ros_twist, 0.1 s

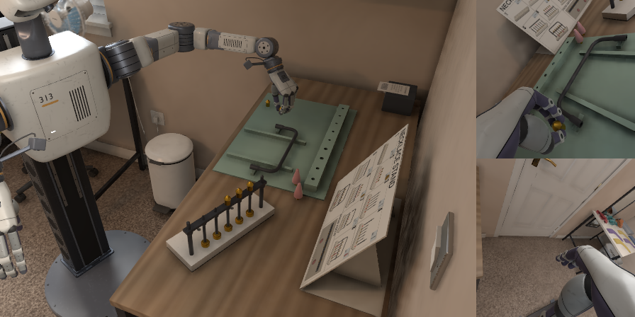R 443 -298 241, 0 -1 -100, 91 -41 0, 96, tips 15 -12 123, 21 106 124, 4 106 125, -13 107 122, -28 104 102. L 360 651 85, 0 1 -100, -99 16 0, 8, tips 16 -34 124, 24 -56 125, 6 -57 125, -10 -42 60, -22 -40 55. Base. Camera 1135 -402 897, -54 57 -62, 73 68 -1

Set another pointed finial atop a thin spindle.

right_twist: {linear: {x: 0.000, y: 0.000, z: 0.000}, angular: {x: 0.00, y: 0.00, z: 0.00}}
right_gripper: {position: 0.096}
right_thumb: {thumb_x: 0.000, thumb_y: 0.000, thumb_z: 0.000}
right_index: {index_x: 0.000, index_y: 0.000, index_z: 0.000}
right_middle: {middle_x: 0.000, middle_y: 0.000, middle_z: 0.000}
right_ring: {ring_x: 0.000, ring_y: 0.000, ring_z: 0.000}
right_little: {little_x: 0.000, little_y: 0.000, little_z: 0.000}
left_twist: {linear: {x: 0.079, y: -0.218, z: 0.040}, angular: {x: 0.06, y: 0.04, z: 0.04}}
left_gripper: {position: 0.000}
left_thumb: {thumb_x: 0.000, thumb_y: 0.000, thumb_z: 0.000}
left_index: {index_x: 0.000, index_y: 0.000, index_z: 0.000}
left_middle: {middle_x: 0.000, middle_y: 0.000, middle_z: 0.000}
left_ring: {ring_x: 0.000, ring_y: 0.000, ring_z: 0.000}
left_little: {little_x: 0.000, little_y: 0.000, little_z: 0.000}
cmd_vel: {linear: {x: 0.000, y: 0.000}, angular: {z: 0.00}}
